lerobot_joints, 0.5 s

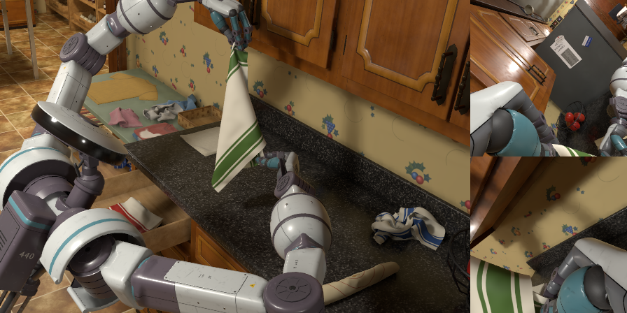R joints -30 114 71 119 137 -13 44, 693 -75 1156, -13 96 -26, 99 13 0, 0, tips 20 52 153, 30 64 155, 6 63 154. L joints -14 139 96 80 138 -66 -29, 684 61 1481, 27 -36 -89, -15 90 -41, 0, tips 21 -49 154, 30 -64 155, 7 -61 154. Torso joints 303. Base. Camera -305 -1171 1957, 55 68 -47, 79 -60 6
{"right_j1.pos": -30.0, "right_j2.pos": 114.4, "right_j3.pos": 71.5, "right_j4.pos": 119.3, "right_j5.pos": 136.5, "right_j6.pos": -13.1, "right_j7.pos": 44.3, "right_grip.pos": 0, "right_thumb_x.pos": 19.5, "right_thumb_y.pos": 51.9, "right_thumb_z.pos": 153.4, "right_index_x.pos": 30.4, "right_index_y.pos": 63.6, "right_index_z.pos": 155.2, "right_middle_x.pos": 6.1, "right_middle_y.pos": 62.9, "right_middle_z.pos": 153.8, "left_j1.pos": -14.2, "left_j2.pos": 138.9, "left_j3.pos": 96.5, "left_j4.pos": 80.2, "left_j5.pos": 137.6, "left_j6.pos": -66.3, "left_j7.pos": -28.8, "left_grip.pos": 0, "left_thumb_x.pos": 21.2, "left_thumb_y.pos": -49.5, "left_thumb_z.pos": 154.2, "left_index_x.pos": 29.6, "left_index_y.pos": -64.0, "left_index_z.pos": 155.3, "left_middle_x.pos": 6.5, "left_middle_y.pos": -61.3, "left_middle_z.pos": 154.3, "t1.pos": 302.7, "forward.pos": 0.0, "left.pos": 0.0, "turn_left.pos": 0.0}

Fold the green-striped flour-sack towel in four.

{"right_j1.pos": -30.1, "right_j2.pos": 114.4, "right_j3.pos": 71.5, "right_j4.pos": 119.2, "right_j5.pos": 136.5, "right_j6.pos": -13.1, "right_j7.pos": 44.3, "right_grip.pos": 0, "right_thumb_x.pos": 25.7, "right_thumb_y.pos": 86.5, "right_thumb_z.pos": 137.4, "right_index_x.pos": 28.2, "right_index_y.pos": 38.9, "right_index_z.pos": 143.6, "right_middle_x.pos": 6.5, "right_middle_y.pos": 53.4, "right_middle_z.pos": 148.8, "left_j1.pos": -14.2, "left_j2.pos": 138.9, "left_j3.pos": 96.4, "left_j4.pos": 80.2, "left_j5.pos": 137.7, "left_j6.pos": -66.3, "left_j7.pos": -28.8, "left_grip.pos": 0, "left_thumb_x.pos": 25.5, "left_thumb_y.pos": -85.9, "left_thumb_z.pos": 137.7, "left_index_x.pos": 28.4, "left_index_y.pos": -39.5, "left_index_z.pos": 144.2, "left_middle_x.pos": 6.6, "left_middle_y.pos": -51.3, "left_middle_z.pos": 148.8, "t1.pos": 302.8, "forward.pos": 0.1, "left.pos": -0.1, "turn_left.pos": 0.0}
